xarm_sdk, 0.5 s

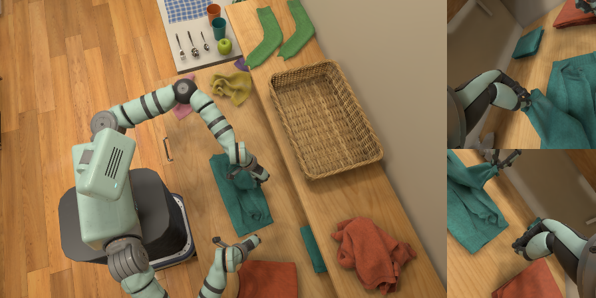R 479 -278 892, 10 3 -99, 96 25 11, 0, tips 11 37 102, 19 40 105, 3 41 105. L 579 -61 919, 0 1 -100, -79 61 1, 0, tips 13 -31 105, 19 -42 105, 3 -39 105. Base. Camera 384 -383 2130, 7 37 -93, 96 -28 -4
right.set_servo_cartesian([479.2, -278.0, 892.2, 173.9, 0.1, 104.4])
right.set_gripper_position(0)
right.move_thumb(10.6, 36.9, 102.1)
right.move_index(19.5, 39.7, 104.7)
right.move_middle(2.7, 41.5, 104.8)
left.set_servo_cartesian([579.3, -61.4, 918.8, 179.7, 0.6, -127.8])
left.set_gripper_position(0)
left.move_thumb(13.3, -30.7, 105.2)
left.move_index(19.3, -42.1, 105.5)
left.move_middle(3.2, -39.4, 104.9)
base.move(0.0, 0.0, 0.0)

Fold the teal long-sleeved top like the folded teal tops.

right.set_servo_cartesian([479.2, -278.1, 892.1, 173.9, 0.1, 104.4])
right.set_gripper_position(4)
right.move_thumb(10.7, 37.7, 101.8)
right.move_index(19.8, 40.9, 105.2)
right.move_middle(2.7, 41.1, 104.6)
left.set_servo_cartesian([527.3, -87.5, 936.2, 179.2, 0.2, -145.7])
left.move_thumb(14.7, -53.1, 95.4)
left.move_index(15.8, -27.8, 98.6)
left.move_middle(4.5, -33.1, 101.6)
